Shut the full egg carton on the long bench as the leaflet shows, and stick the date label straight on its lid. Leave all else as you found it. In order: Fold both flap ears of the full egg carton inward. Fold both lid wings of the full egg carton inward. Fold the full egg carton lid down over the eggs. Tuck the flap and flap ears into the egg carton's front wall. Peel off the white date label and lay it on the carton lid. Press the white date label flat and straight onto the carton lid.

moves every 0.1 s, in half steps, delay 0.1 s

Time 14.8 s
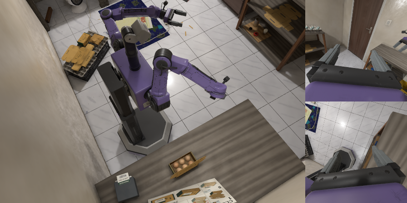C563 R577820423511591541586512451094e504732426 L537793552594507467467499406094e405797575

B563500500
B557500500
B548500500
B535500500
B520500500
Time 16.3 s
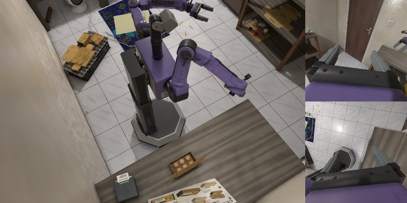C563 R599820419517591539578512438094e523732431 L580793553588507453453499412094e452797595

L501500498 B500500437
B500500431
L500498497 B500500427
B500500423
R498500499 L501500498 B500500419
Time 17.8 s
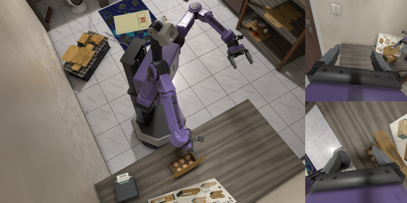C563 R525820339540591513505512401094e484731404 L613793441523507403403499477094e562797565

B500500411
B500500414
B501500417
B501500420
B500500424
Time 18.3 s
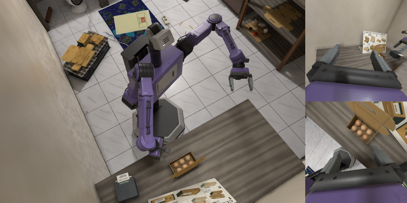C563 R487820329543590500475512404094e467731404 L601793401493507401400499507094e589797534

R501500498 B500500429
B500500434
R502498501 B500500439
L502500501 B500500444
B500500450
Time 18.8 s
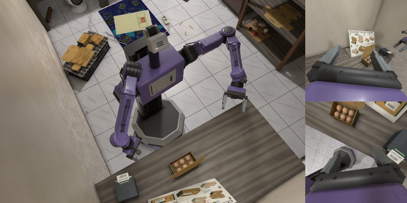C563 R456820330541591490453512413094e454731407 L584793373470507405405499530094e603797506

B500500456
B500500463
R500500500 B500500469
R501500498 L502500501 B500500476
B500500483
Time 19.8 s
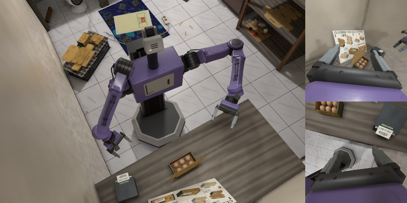C563 R436820334539591484440512421094e447732410 L569793357455507411411499545094e608797488

hold
R502498497501506496500 L500500497501498506497
R508498493502512491495 L499500492503496512491
R514496488503522482500 L498502486506494522500
R520494483506530475495e484496491 L497504480510492530490
R528492476509540464500e480496487 L497506473513488542500
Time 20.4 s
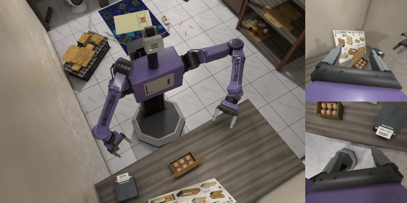C563 R438819333543588482435517426084e445731410 L569793356456505410410491543075e608796487

R534488471512550457493e478496486 L497508468518484550490
R541488465512556450500e472496487 L497514460520480560500
R543486462513560445494e474496488 L495516459522478564489
R543486459514560444500e472496487 L497522458524476565500
R542486457516560442492e472496487 L498524459525476563489
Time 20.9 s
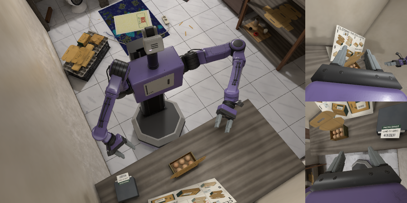C563 R445817327561573470423546456071e440730407 L568795348467502406417452528054e609792480

R543486455517560440500e468496486 L498528459525476563500
R546488454518558439492e472498484 L499532462528476563491
R548488451519558437500e485502479 L499536462528474563500
R548490448519554437489e486504472 L499540462531474563493
R554494443522552437500e477506463 L497546460532472561500
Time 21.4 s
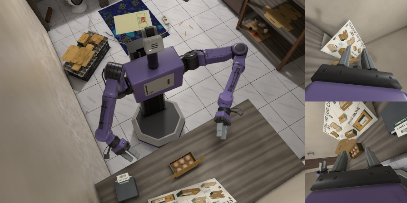C563 R455814317571549449441580496044e436730402 L568801340481509402446416503027e610789470

R560498440525548436489e464510454 L497550460534472562496
R569506434532540437500e466516442 L496554462536470562500
R576514427537534443493e474524434 L495556464538470563500
R585526421546522454500e489532424 L496560465541470565500e490492440
R590534422551512465500e484536421 L495560466541472563500e492502444
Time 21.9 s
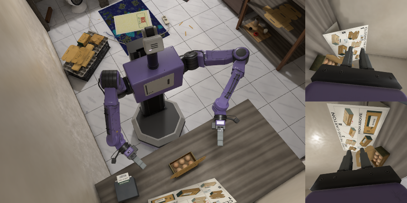C563 R469815303570531436484595528026e430734390 L567812332494528404491404473023e608784457

R566528444538504479500e452532434 L497544478529480544500
R537516470520502490500e415526457 L496524489515490524500
Re392522475
Re386526483
Re387534484
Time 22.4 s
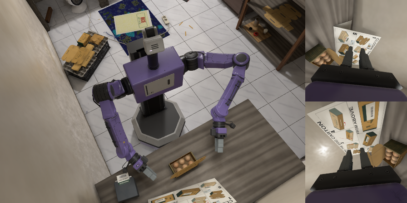C563 R479820295572535440497588547026e415740381 L567819328495541409519411459023e607785452

Re392542485
Re399550485
Re406554485
Re417556488
R506502499503498500496e430558483 L500502500503498502500
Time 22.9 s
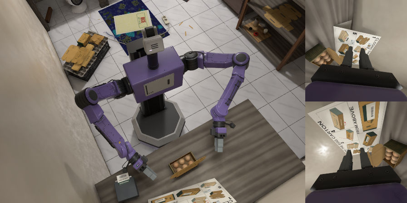C563 R479819295572535440496588547026e394750377 L567819328495541409518411459023e608785452

R526514485514494501500e449574465 L500514493509494514500
R548526468527492500500 L498528486519488529500
R559536454538490503500e469634425 L496538482524484538500
R555538449540490507500e487638423 L494540481526482539500
R544536453537488510500 L493536482525484536500
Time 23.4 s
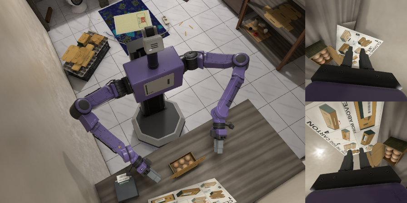C563 R487824290574544449493580559022e387770366 L566824326494549413535419452023e606785448

R532528467530488510500 L494530488520488530500
R527520480523490509500 L496520492513492522500
hold
R511504498 L500502500504498505500
hold
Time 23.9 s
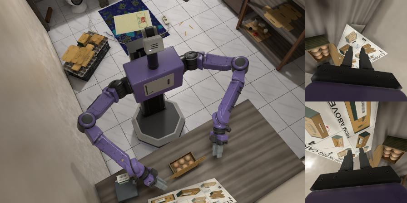C563 R493829284573557464483567572022e392779359 L565829324491557418552433447023e605785444

hold
L500500500
R503500500
R508502503 L494502495
R517506507 L484506491
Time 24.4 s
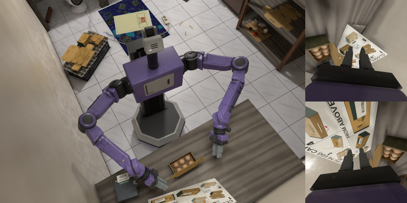C563 R494829284573557464483567572022e392779359 L565829324491558419552433447023e605785444

R528510516500498500500 L467510483
R538512523 L455514479
R535510533 L450512488e489516467
R525506541 L450506500e495524479
R511502546 L455502514e502528491
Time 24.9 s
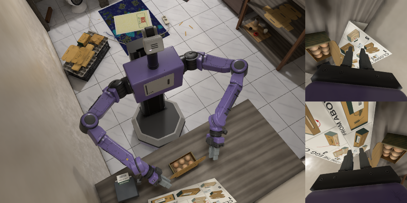C563 R500831288574558464483567572022e395777358 L558831320491558419552433447023e603787438

R506500546 L459498522e502530494
R509498549 L456498519e502530494
R513500542 L458502513e500532490
R520502537 L458502503e493528480
R525500531 L461500496e491532476
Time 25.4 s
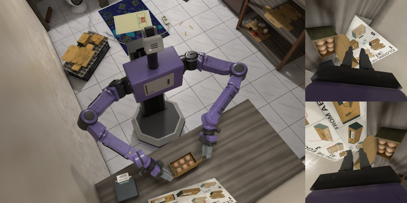C563 R501831297574557464483567572022e396770361 L549831324491558419552433447023e603793436

R521500523 L468500493e491526478
R515500514 Le494526485
R496502502 L502502504
R474504491 L523504517
R452516477 L545514526
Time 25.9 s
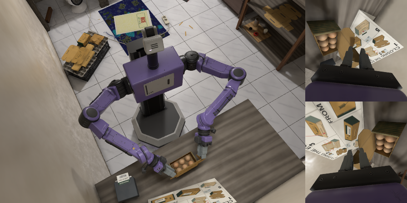C563 R504831301574557464483567572022e397767361 L545831323491558419552433447023e603797435

R442528464500500500496 L560528530500498500495
R450544453 L567544517
R469554445500500500488 L564556498500500500492
R495560449 L545560476
R519558461500500500496 L523558462500500500496
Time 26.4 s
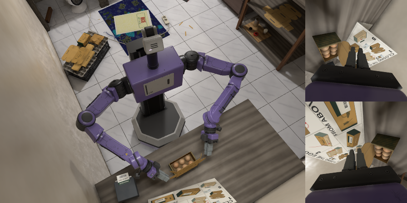C563 R495838292574558464482567572010e391780359 L557838327491557419552433447010e606801442

R528546489 L493546470
R526530515500502500495 L472530487500500500495e488530476
R514514535 L461514509e491538488
R504504545 L461504523e496538499
R500500550 L460500527e496536502
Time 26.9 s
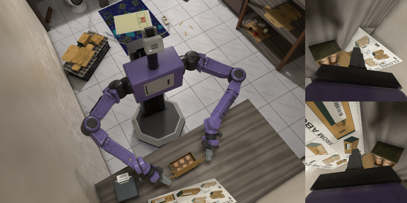C563 R499846292573558464483567572000e396779357 L555846323491558419552433447000e604807439

R508498553 L453500523e494534498
R513500550 L451500516e488536489
R522500548 L448500509e483536480
R529500541 L450500498e480530473
R537500535 L451500489e477528468
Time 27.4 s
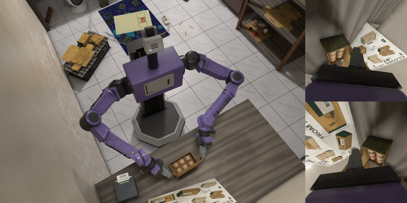C563 R501846303573557464483567572000e403767359 L545846327491558419552433447000e602814437

R533500522500498500500 L460500483e479526472
R526502515 L472500484e483524480
R508502506501492498500 L494500495500506500500
R490500497501486498500 L513498510500512500500
R476498485500478500500e383636483 L533498517500520500500
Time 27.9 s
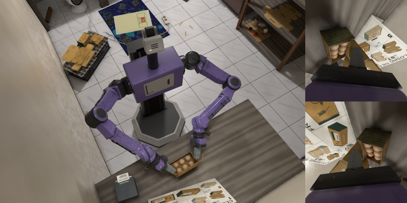C563 R507846307574557466481567572000e405767359 L539846325490558419551433446000e600818434

R463494470499474502510e390658491 L541494515500528500510
R466488462499470502507e425636497 L542490504500532500507
R476480462500472500516e465594497 L536482492500532500517
R495474466500474497500e499552492 L526476482499528502500
R507470473500476497540 L518472476499522502540
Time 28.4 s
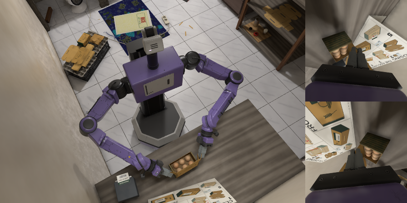C563 R501844301579558480468567567024e390791357 L547844326474558423539433437026e604814441

R514474478500480497536 L512472477499518502500
R513478482500484497500 L510478483500514500500
R510486490 L507484488
R505492496500496500500
hold
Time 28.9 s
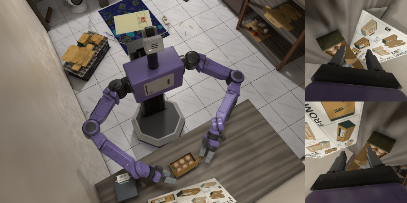C563 R503840297582557490461567563062e394794354 L549840322466558426532433433062e604812439

R500498500
hold
hold
hold
R505498504500494500500 L496500499500506500500
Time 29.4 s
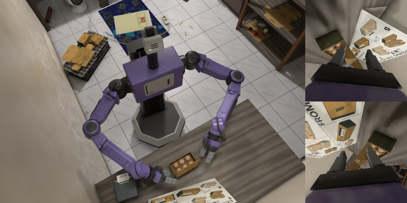C563 R503840296581557490460567563062e394793354 L549840322466558426532433433062e603812439

R511498508500488500500 L487498498500510500500
R522496514500478500500 L474498491500520500500
R530496520500470500500 L467496488500528500503
R533494519498464499500 L464496485500534500500
R533494519498462499500 L466496485498536499500
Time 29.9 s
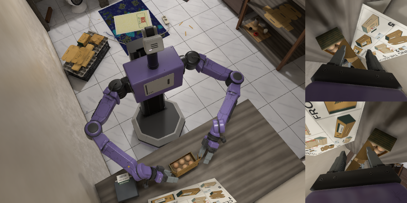C563 R507839299582557501453567557062e400795352 L545839321457558431524433430065e602812435

R521500518497468500500 L472498491498530499500
R510504520496476499496 L478504503497524498494
R495514524493484500500 L480512517494516495500
R486520529490488497488 L481520529493512492482
R481526533487490498500 L482526534490510490500
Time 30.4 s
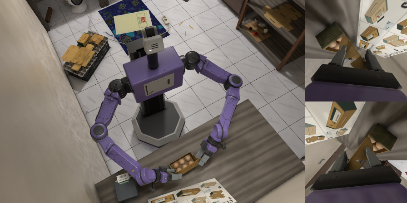C563 R510840303581557515443569545047e403797351 L540840320446557438509431428047e600814433

R481530533485488496490 L482532534490512487490
R483536530482488497500 L483536530488514486500
R483538527482486497496 L487538528488514486496
R483534520482488497500 L492536524490512487500
R481530516487490498505 L497530525490510490505
